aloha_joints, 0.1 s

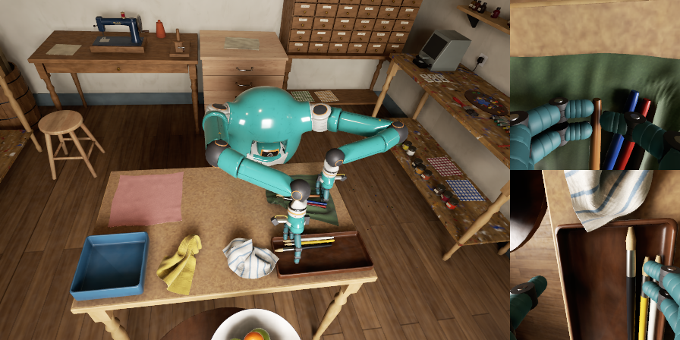R joints 128 34 -88 68 -88 78 62, 643 6 86, 27 0 -96, -96 1 -27, 101, tips 0 -59 145, 12 58 147, -12 58 146. L joints 105 84 -75 138 -85 81 73, 359 209 19, -3 -1 -100, 100 -8 -3, 6, tips 0 13 130, 12 -10 131, -12 -10 130. Torso joints 372. Base. Camera 1189 -264 1000, -71 14 -69, 13 99 7
[1.833, 1.466, -1.310, 2.408, -1.477, 1.417, 1.279, 0.05, 0.000, 0.013, 0.130, 0.012, -0.010, 0.131, -0.012, -0.010, 0.130, 2.233, 0.594, -1.534, 1.183, -1.536, 1.365, 1.090, 0.80, 0.000, -0.059, 0.145, 0.012, 0.058, 0.147, -0.012, 0.058, 0.146, 0.372, 0.000, 0.000, 0.000]

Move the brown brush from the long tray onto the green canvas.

[1.826, 1.462, -1.311, 2.407, -1.479, 1.416, 1.246, 0.00, 0.000, 0.009, 0.127, 0.012, -0.007, 0.129, -0.012, -0.007, 0.129, 2.233, 0.594, -1.534, 1.182, -1.536, 1.365, 1.090, 0.80, 0.000, -0.059, 0.145, 0.012, 0.058, 0.147, -0.012, 0.058, 0.146, 0.372, 0.000, 0.000, 0.000]
